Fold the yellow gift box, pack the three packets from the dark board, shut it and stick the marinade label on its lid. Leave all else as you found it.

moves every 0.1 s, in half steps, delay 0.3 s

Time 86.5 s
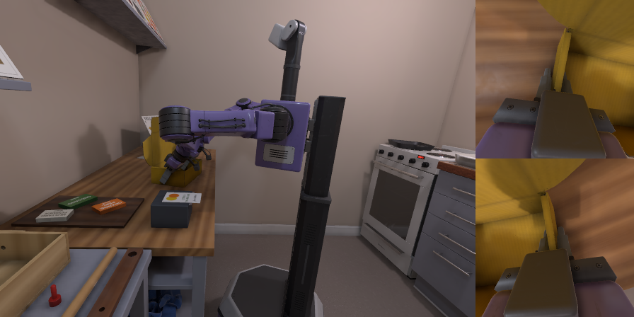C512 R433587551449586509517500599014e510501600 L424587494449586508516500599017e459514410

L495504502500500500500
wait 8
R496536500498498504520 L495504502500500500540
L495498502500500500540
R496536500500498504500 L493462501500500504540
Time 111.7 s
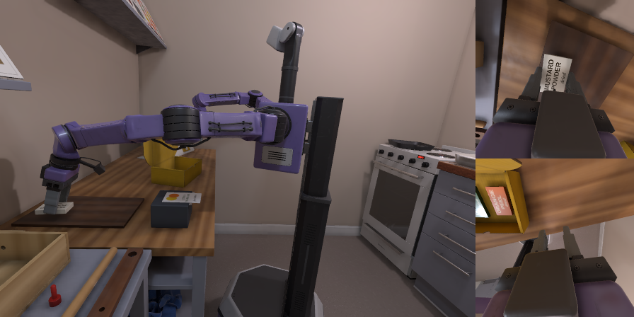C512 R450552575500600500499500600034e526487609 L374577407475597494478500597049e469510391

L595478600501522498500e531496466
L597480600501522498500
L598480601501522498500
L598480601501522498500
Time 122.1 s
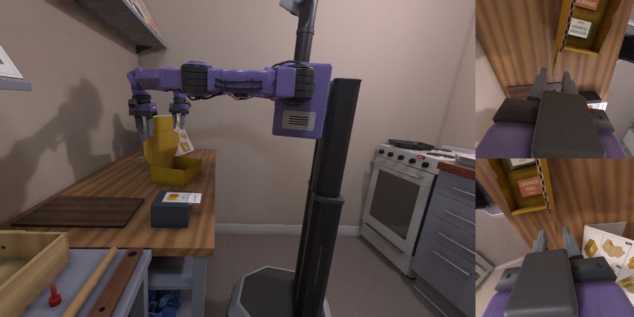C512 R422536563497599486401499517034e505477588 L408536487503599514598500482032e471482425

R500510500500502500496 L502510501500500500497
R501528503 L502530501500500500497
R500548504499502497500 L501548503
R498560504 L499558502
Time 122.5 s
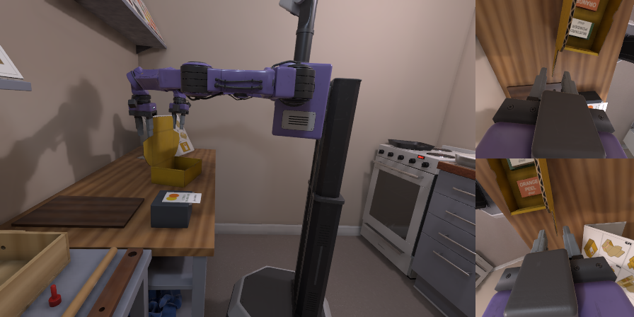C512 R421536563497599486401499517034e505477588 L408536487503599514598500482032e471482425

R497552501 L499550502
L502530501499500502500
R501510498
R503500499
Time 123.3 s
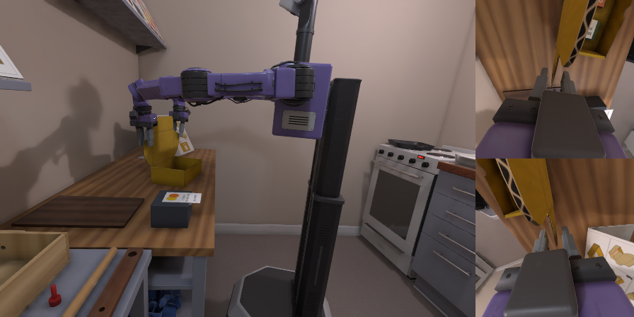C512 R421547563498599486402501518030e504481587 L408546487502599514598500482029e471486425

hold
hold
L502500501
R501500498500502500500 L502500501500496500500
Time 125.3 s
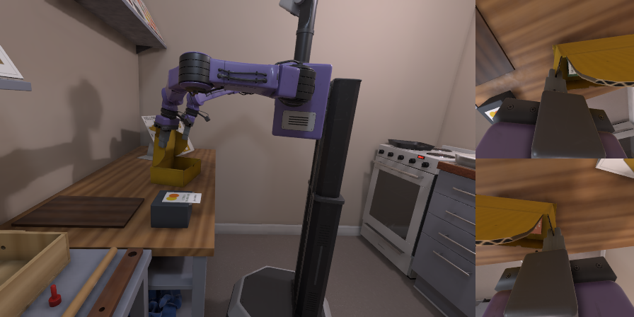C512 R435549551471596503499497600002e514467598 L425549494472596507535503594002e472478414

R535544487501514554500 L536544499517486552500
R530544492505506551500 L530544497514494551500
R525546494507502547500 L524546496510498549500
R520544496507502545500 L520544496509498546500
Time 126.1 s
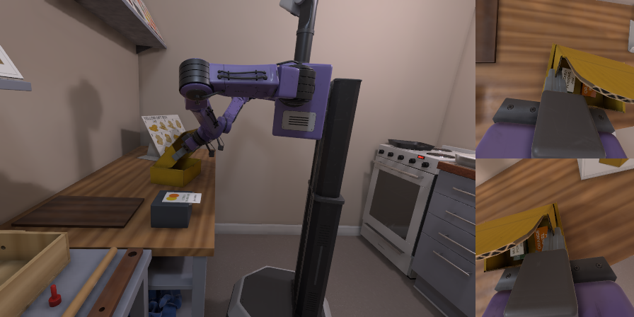C512 R445562546422560515522505597002e515482600 L436562495422562513512495599002e472488416

hold
hold
hold
R500500500498500499514 L500500500500500500514
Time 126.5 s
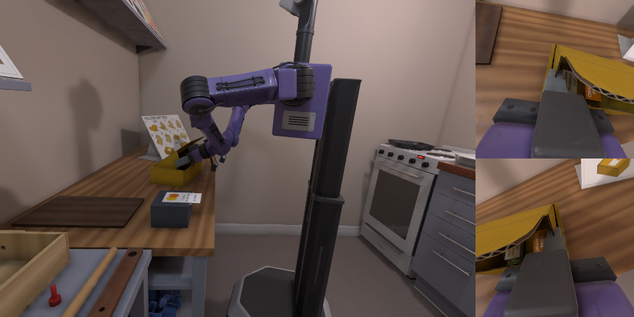C512 R447567546413546516522506597002e514489599 L438567495413547514513494599002e473495418

hold
hold
hold
R507494503502498492500 L514486489497500488500
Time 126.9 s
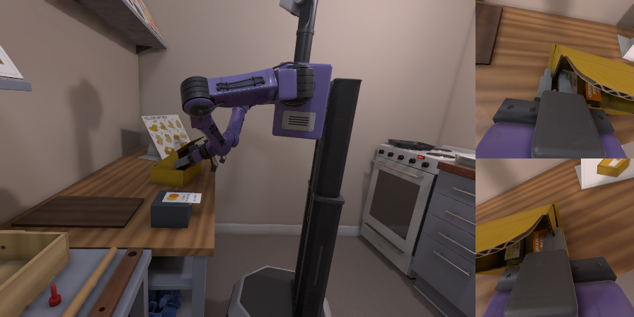C512 R447567546413546516522507597016e514489599 L438567495413548514513495599016e473495418

R523482507500496480500 L538462471488504464500
R537468511499496469500 L558432470476514451500
R546462510499496464500 L569412486461526455500
R544462514498496462500 L563406516453536473500
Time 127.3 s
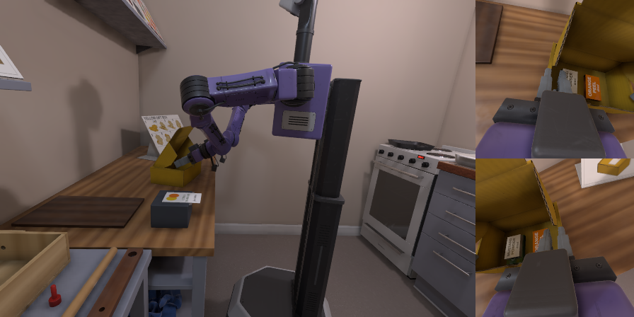C512 R448566546415550515521505598016e515486601 L440565493417554514514496599016e472491415

R537468520496494461500 L548408544446546492500e496420542
R524474529494494460500e546446528 L534414564444552507500e494432564
R510482536492494461500 L527416570445554514500e499434572
R494488541489496462500 L524416571445554518500e504436577
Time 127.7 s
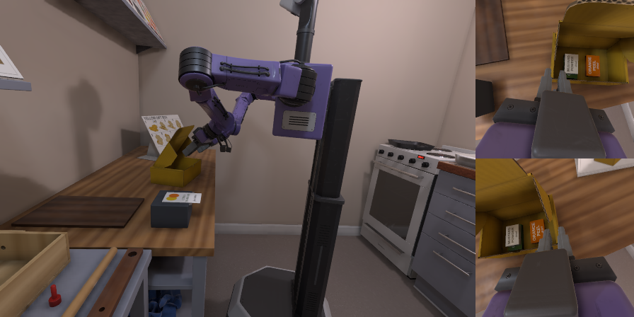C512 R455559549428568513519502598016e521475606 L451549494431572512533516593016e472474413

R482494547487496463500 L522416572446552521500e509438575
R474498552486498465500 L508420572446550526500e513448577
R469498552486498465500 L491428575446546530500e516458578
R465500550487498465500 L469438576448540540500e517470581
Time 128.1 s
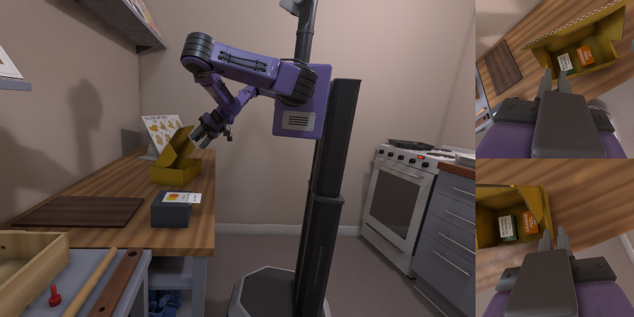C512 R456557556445583506516504599016e528468610 L455535506428569511556548567016e473463426

R461502546487498465500 L452446575449536547500e517484581
R455502539488498464500 L439452573451532552500e518492579
R451504530488498464500 L432454574454530556500e519498573
R447506519490496464500 L439476569458528551500e517510568
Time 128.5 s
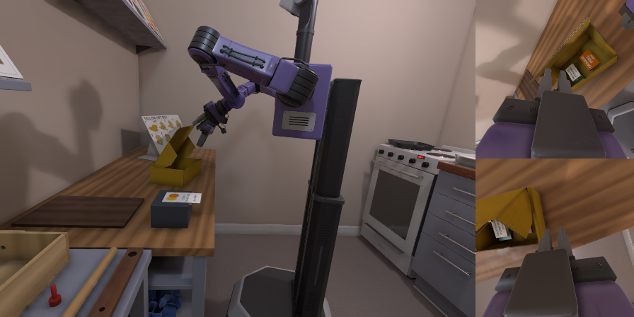C512 R450557565463593499517508598016e528464609 L451523519417555511556577532016e476457440

R446508512492498465500 L456514557467524542500
R447510500493498468500 L493550534477518529500
R451514482495498473500 L537574511488510516500
R460520463496498480500 L570582493e506548540
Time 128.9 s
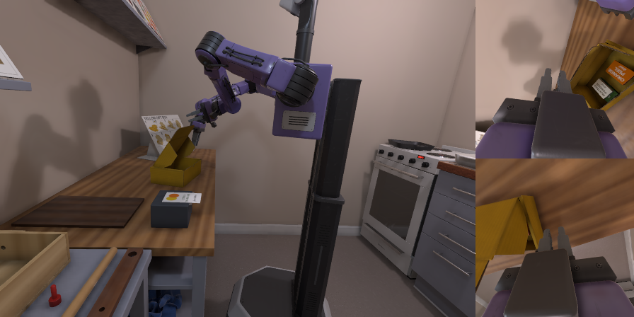C512 R441558569484599493517510598016e519467602 L441519531406532514533595502016e479459452

R471524449 L580586485e506554538
R480526444 L573588486e502570529
R483526441 L561592487e494592513
R485520451 L546578491e492590503
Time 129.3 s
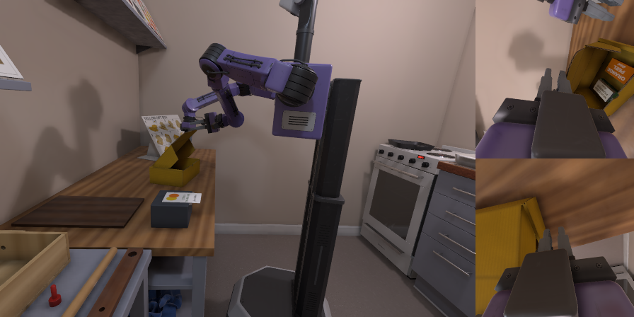C512 R433561564498599490518511598016e508473592 L450532532405526516525597495015e480466460

R492514470 L526548492e495562497
L509520495
hold
hold
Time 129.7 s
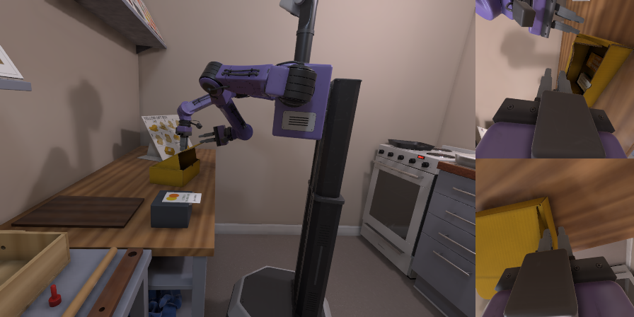C512 R431565556498599490518510598016e504475586 L458544530405526517525597495016e479480462

R500498500
hold
hold
R500498500
hold
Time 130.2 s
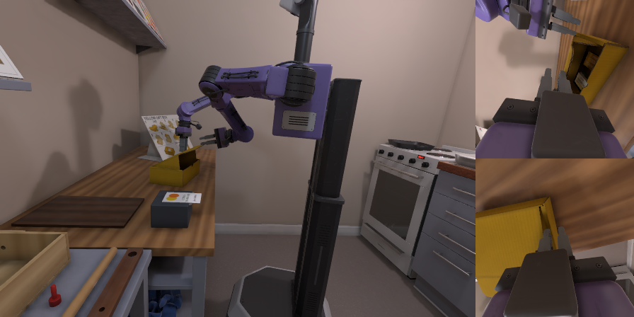C512 R431565556498599490518510598016e504475586 L459545530405526517526597496016e479480462

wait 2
R486514491500500500484 L512540497500498500484e505546504
R478528485500498500500 L524578496e509586504
R478540485 L534606494500498500500e514616498
R488542492 L534606494e522610499
R495538497 L527594495e526600497
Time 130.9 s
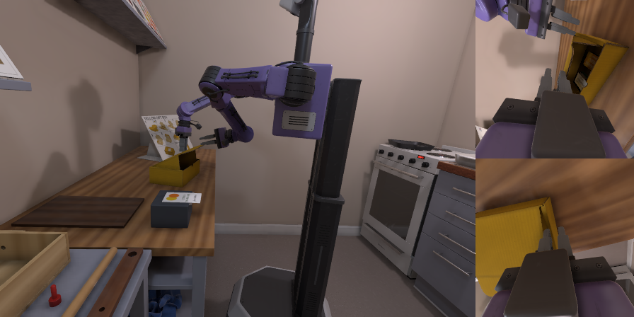C512 R430566555498599490518511598000e502477584 L460548530405526516526597496000e480486462

R499534497 L517582497e525576498
R503526499 L505568498501500498500e520550500
L493558501500500496500
L478550505499500493500
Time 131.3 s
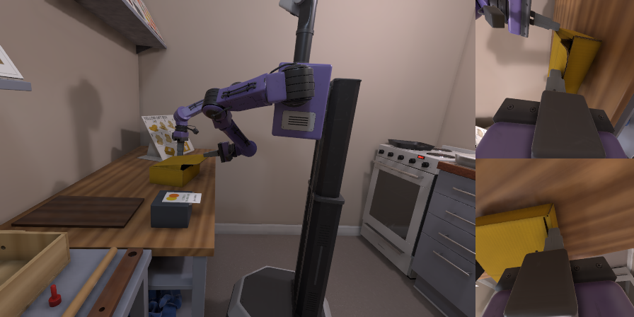C512 R427572553498599489517511598000e501481581 L465566529405526515525597496000e484504462

L469544505499500493500
L462532506
L459520507
L456506508499500497500
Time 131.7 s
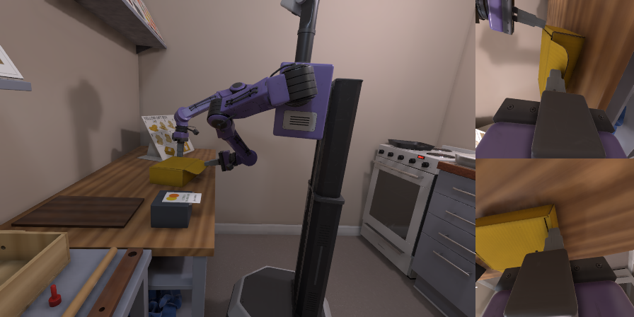C512 R427572553497599489517511598000e501482581 L464575529405527515527596496000e486508463

L456498508
L459488507
L464482505
L471472506501500503500
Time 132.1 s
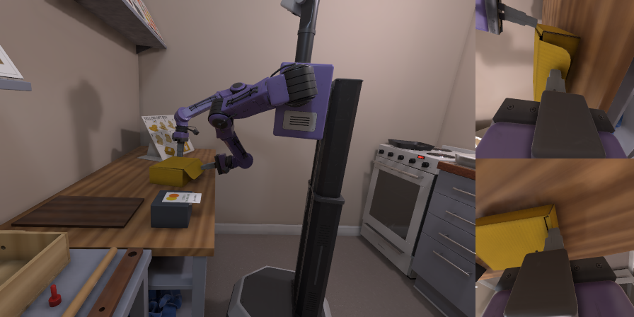C512 R427572553497599489517511598000e501482581 L460578530406529515529596496000e486506464

L473464505500500504500e487484490
L476454504501500507500e485480489
L476446504501500507500
L473442505
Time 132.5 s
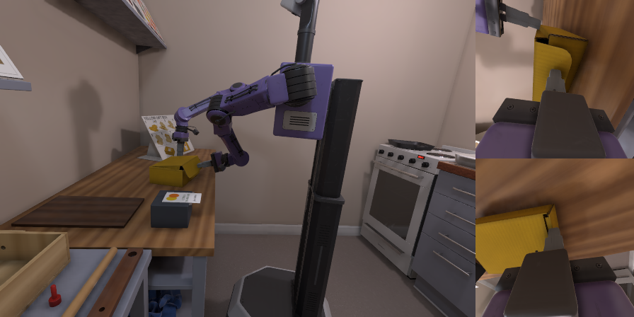C512 R427572553497599489517511598000e501482581 L456575531406529515529596496000e484503464

L471444504
L469452505501500503500
L466464506502500505500
L469482505503500508500
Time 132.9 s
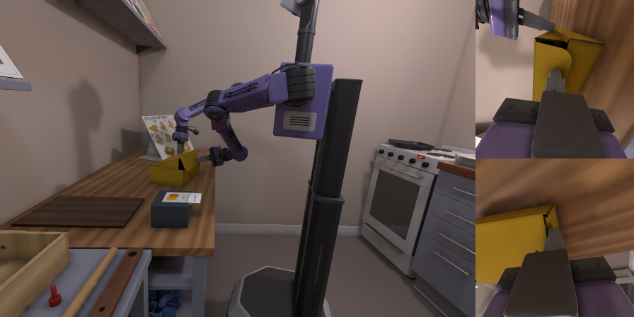C512 R427572553497599489517511598000e501482581 L453566531405526515526596496000e481498462

L476502504501500512500
L483520503502500514500
L490532502501498516500
L496540500503498517500
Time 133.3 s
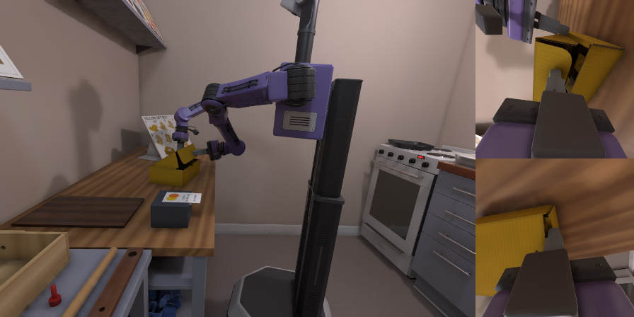C512 R427572553497599489517511598000e501482581 L449561532404524516523597497000e481495462

L498542499502500519500e527554513
L497532501502500514500
hold
hold
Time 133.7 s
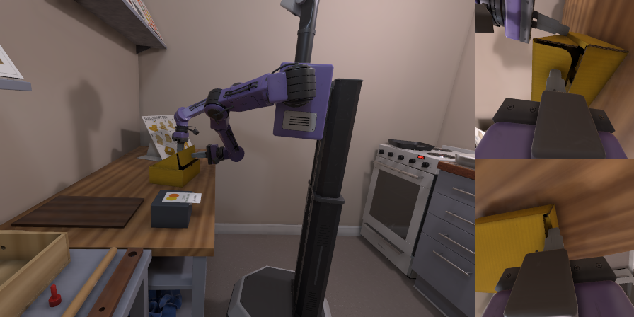C512 R427572553497599489517511598000e501482581 L449566532402513515513599498000e485503465

hold
L514502498499500497500
L536500495500500496500
L553498490499500493500
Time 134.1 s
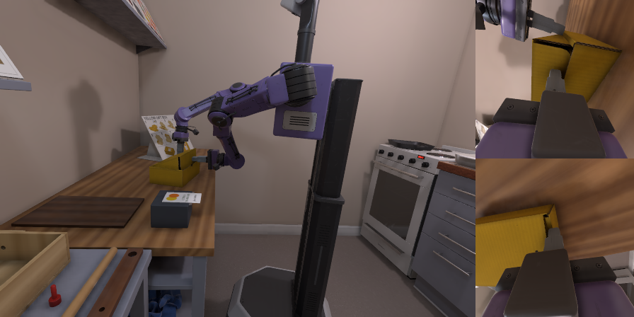C512 R427572553497599489517511598000e501482581 L449568532402508516508600499000e486506465

R504516500 L556498480499500493500
R512480499504498497500 L537498449
R520438496506498496500 L513496416500500496500e462500429
R527406480508500497500 L493492388e455492408
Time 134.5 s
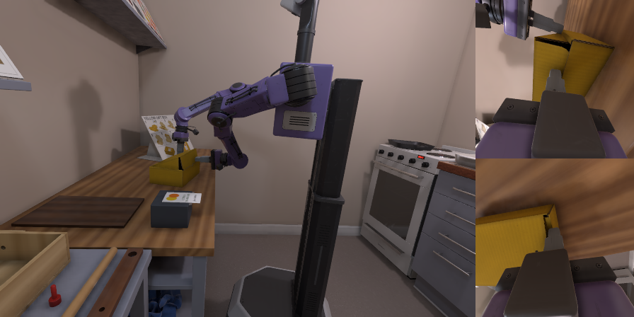C512 R427572553497599489517511598000e501481581 L456568530402511516511599499000e486507463

R533396454507500499500 L486490374
R537424420510500498500e504438486 L481490370500498500500
R537454398510500498500 L479492371499498497500
R536478385508500497500 L479494371
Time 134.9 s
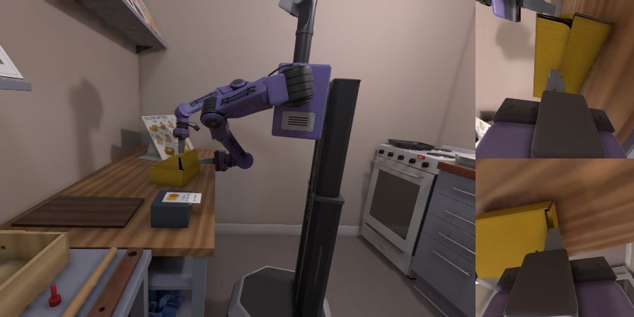C512 R430562552498600492517508598000e503471584 L458568516402514516514599498000e479505450

R535490382508500497500 L483494371
R537520393 L498494369500496500500
R534548412e476516447 L515496370500492500500
R527568447e482530467 L535498373500488500500
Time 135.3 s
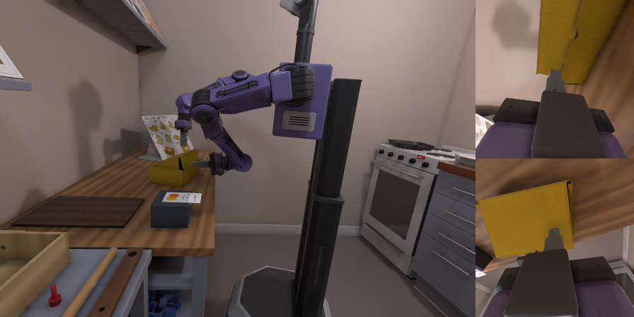C512 R437554534499600497517503599000e501463576 L455566494402515516515599498000e473499434

R518570475500500500500e486538482 L550500380500486500500
R514566493 L559502384500484500500
R512560499 L563504384500484500500
R507548499 L564504382499482502500
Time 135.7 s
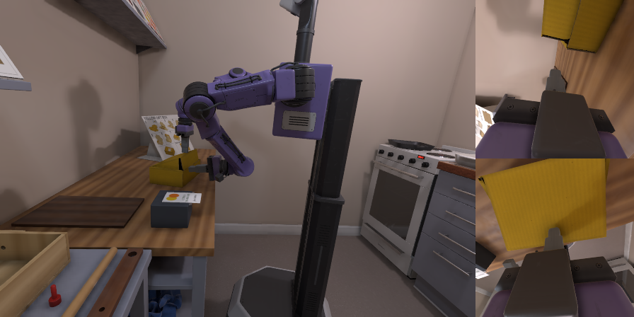C512 R442562520500600500517500599000e497467568 L458566471402516512516599498000e474499416

R504536500 L566502383499482502500
R500522500 L565502385501484503500
R498504504 L567502386501484503500
R486466511 L566502383499484502500
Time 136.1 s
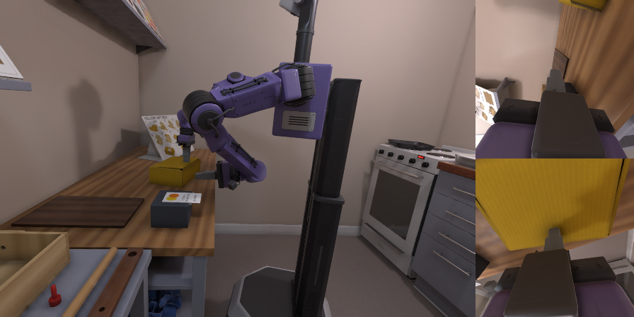C512 R444571520500600500517500599000e496471567 L469566451401517502517599500000e483506396

R469432523e509474518 L563502388499484502500
R445426547e507484519 L544500421
R426444569e503510517
R413466587 L507500490500498500500
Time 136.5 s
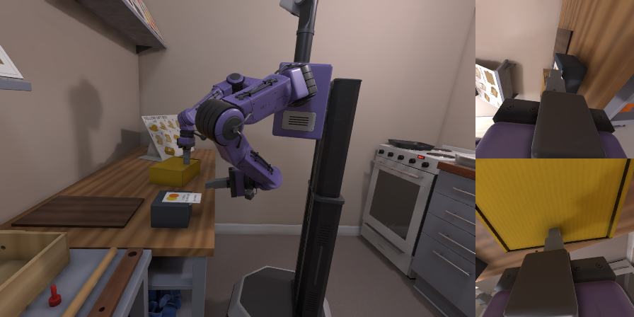C512 R443570521500600500517500599000e497469568 L481567431402516493516599501000e497508379

R410476588
R437486563 L497500501
R470492530
hold
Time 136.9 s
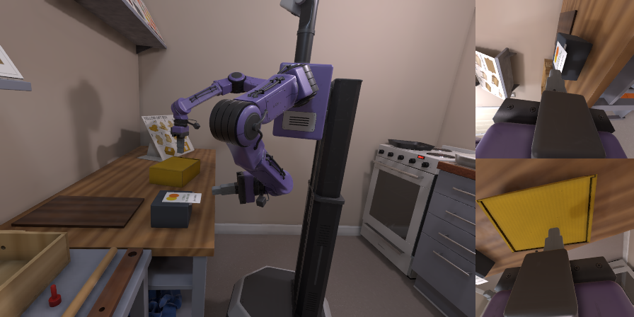C512 R430560532500600500517500599000e497472570 L485567424402516490516599502000e500507375

hold
hold
hold
hold
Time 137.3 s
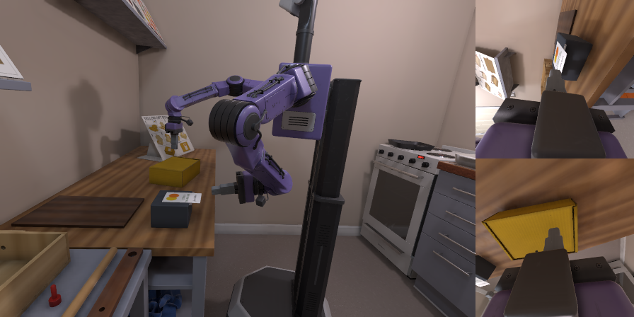C512 R424559538500600500517500599000e496474569 L485567424402516490516599502000e500507375

hold
R500500500
hold
R498502499
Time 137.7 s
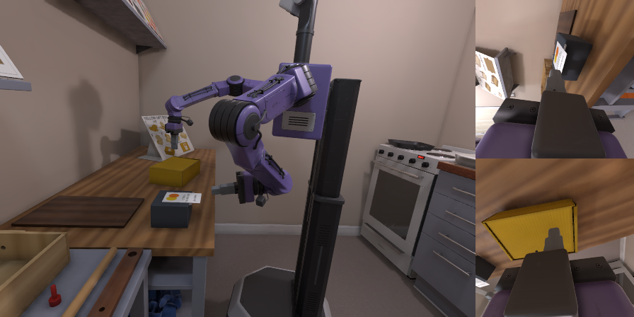C512 R424559538500600500517500599000e496474569 L485567424402516490516599502000e500507375

hold
hold
hold
L487520499499500506530
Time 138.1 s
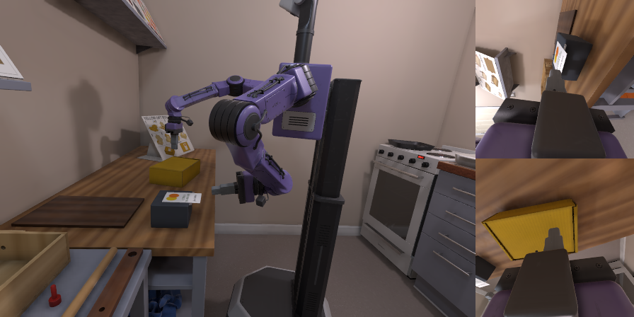C512 R424559538500600500517500599000e496474569 L485567424402516490516599502000e500507375

L470538497499500513500
L458540496499500513500
L452526493498500508500
L452510495
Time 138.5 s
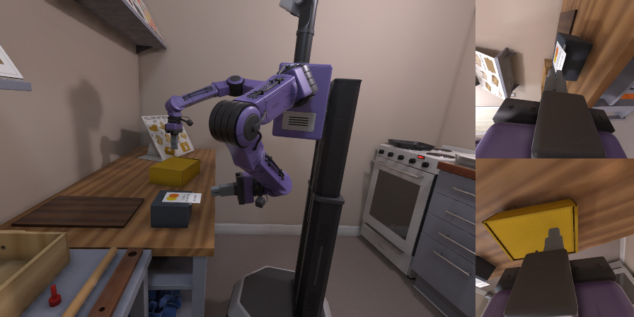C512 R424559538500600500517500599000e496474569 L483569424401513490512599502030e500509376

L456504495
L470500497500500500500
hold
hold
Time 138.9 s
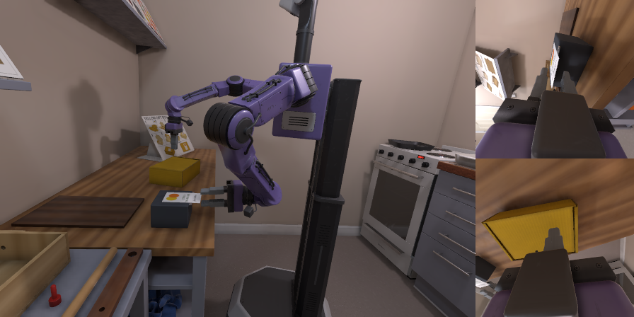C512 R424559538500600500517500599000e496474569 L475573423401509490509600501030e496508380

hold
hold
hold
L499500502500500500470
hold
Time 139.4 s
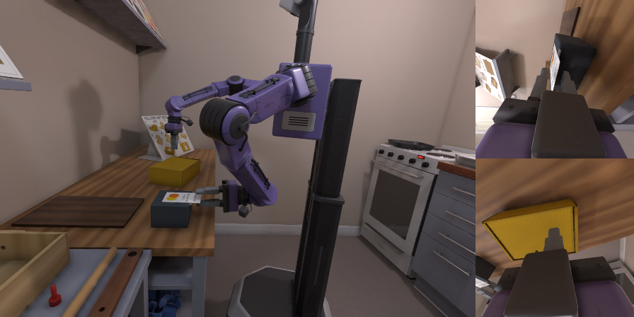C512 R424559538500600500517500599000e496474569 L473573423401509489509600501030e495507381

hold
hold
hold
hold
L500492500
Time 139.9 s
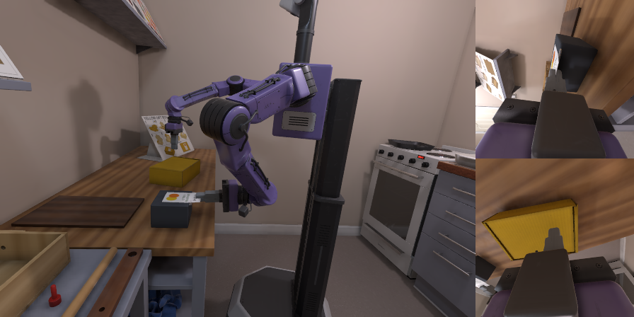C512 R424559538500600500517500599000e496474569 L473572423401508489508600501000e495507381

L500476500
L500458500
L502448501
L499442502
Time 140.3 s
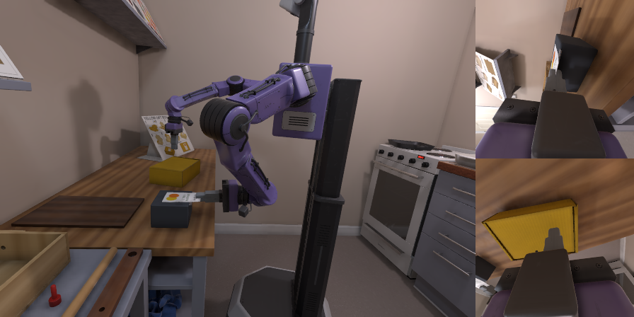C512 R424559538500600500517500599000e496474569 L473572423401508489508600501000e495506380

L495440506
L481446526500502500500
L460462561500504500500
L448480593499506502500
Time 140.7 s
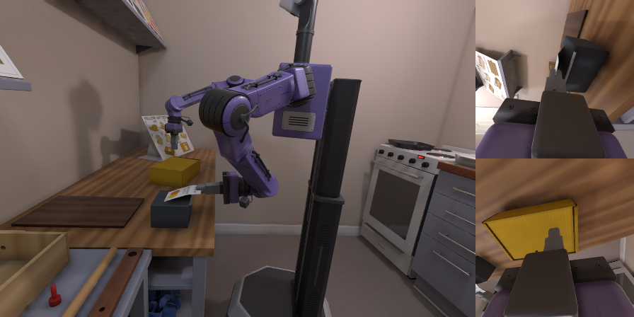C512 R424559538500600500517500599000e496474569 L473563423401509490509600501000e494499377

L448492615499508502500
L457498625500510500500
L463500631501512498500
L467500632501512498500
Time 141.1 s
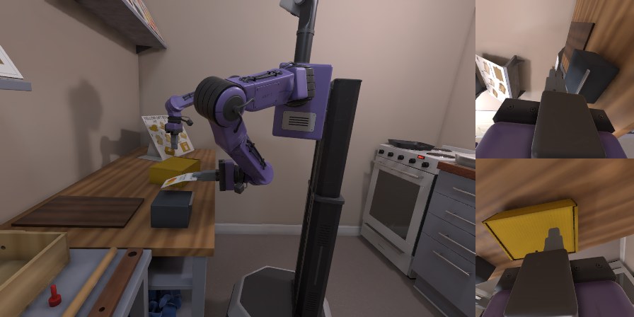C512 R424559538500600500517500599000e496474569 L466557434401509492509600501000e488499384

L469502636500512500500
L469502636500512500500
L469500636500512500500
L470500634501512498500
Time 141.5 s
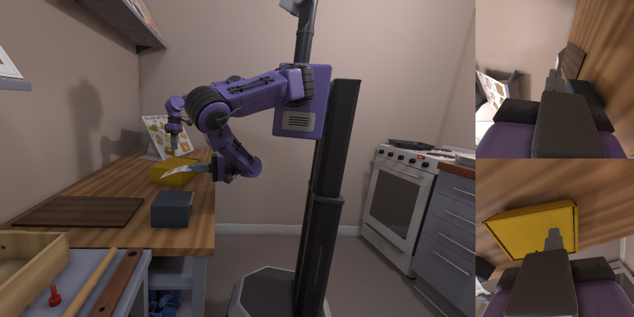C512 R424559538500600500517500599000e496474569 L459557456400509498509600500000e480504399

L470500634501512498500
L469500633501512498500
L469502633500512500500
L469500633500512500500
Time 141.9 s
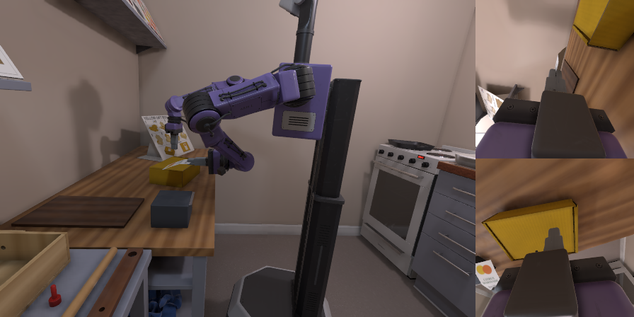C512 R424559538500600500517500599000e496474569 L454557479400508504508600500000e475505418

L469500633500512500500
L470504630501512498500
L473510624501512498500
L478522598501510498500
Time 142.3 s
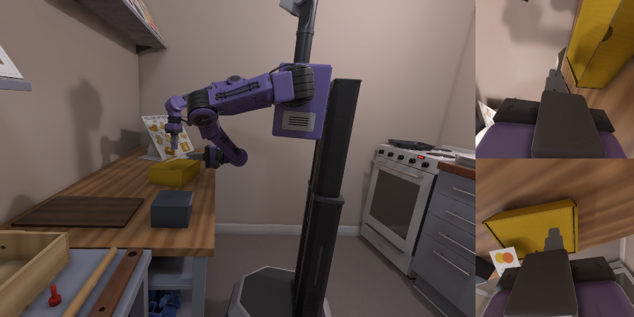C512 R424559538500600500517500599000e496474569 L448557502401508511508600499000e474501439

L486536562
R498502481 L494548526
R494506446500502500500 L499554506
R494526429 L501546498
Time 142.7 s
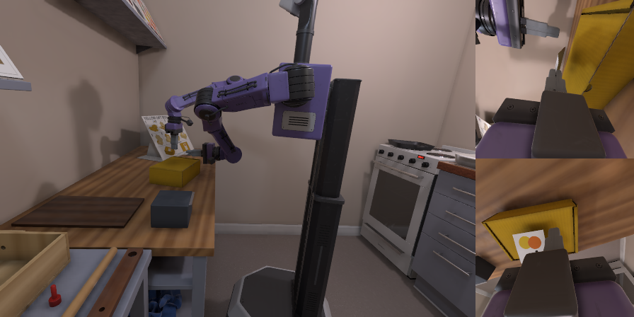C512 R424559538500600500517500599000e496474569 L444559522402508516508600499000e478500454

R495556440 L501528498
R497570468500502500500
R499562488
R499542497 L499500502
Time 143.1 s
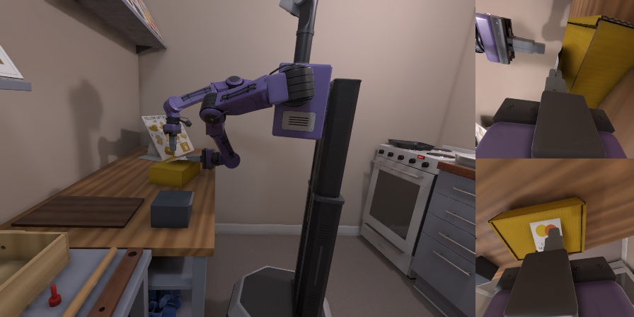C512 R423562530500600500517500598000e494478561 L443568524402508517508600499000e481504457

R500528500
R501518498e502518501
hold
hold
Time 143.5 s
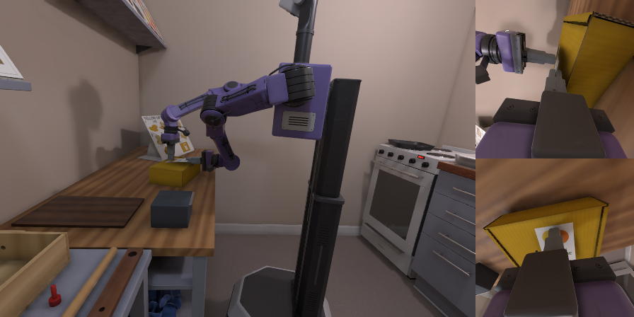C512 R423572528500600500518500598000e494484557 L443568524402509517509600499000e481504457

hold
hold
L500498500500500500510e498502495
L500496500500500500509e497504492
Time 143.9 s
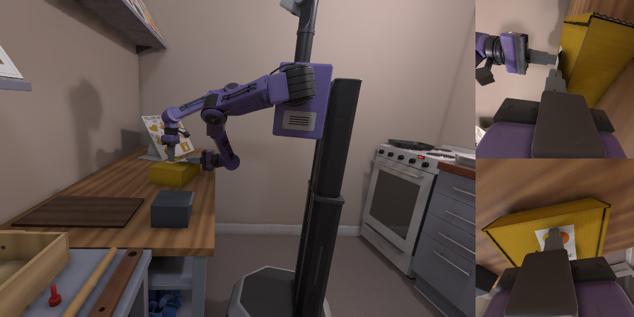C512 R423572528499600500518500598000e494484558 L443568524402509517508600499000e481504457

L498496499
L501498498
L518498495
L538496494
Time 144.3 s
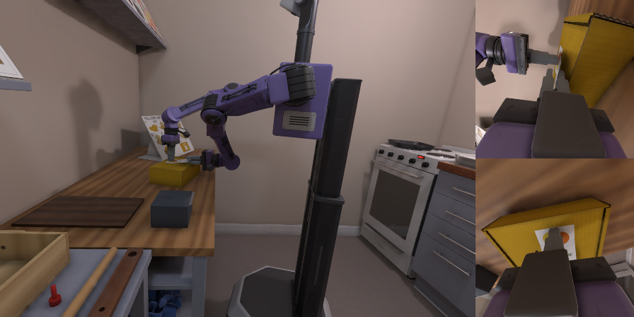C512 R423572528499600500518500598000e494485558 L443568524402509518508600498008e481504457

L554494488
R500508500 L559488481
R503492499 L560474466
R510474498 L556462456
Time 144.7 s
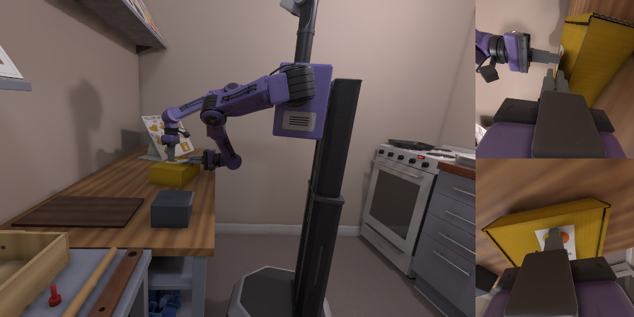C512 R423572528499600500518500598000e494485558 L448567523402509518508600499008e481506455

R536472493 L539466463
R562482489
R562512491
R539534496
